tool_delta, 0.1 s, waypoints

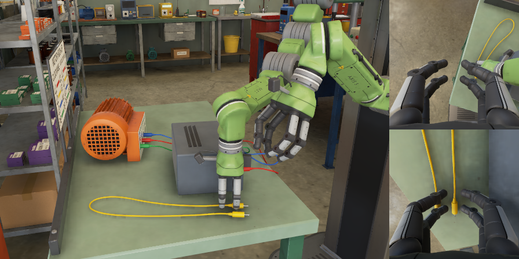R 85 534 823, 0 100 0, 7 0 100, 24, tips 18 -20 147, 18 20 146, -18 20 146, -18 -20 146. L 157 329 701, -45 86 -24, -49 -1 87, 25, tips 19 20 146, 18 -20 147, -18 -20 147, -18 20 147. Base. Camera 558, 0 37 93, 100 1 0

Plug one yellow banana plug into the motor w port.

R500501514501500501491t500505500i500496500m500495500r500504500 L500501500500499499501t500500501i500500500m500500500r500501500 B500501500
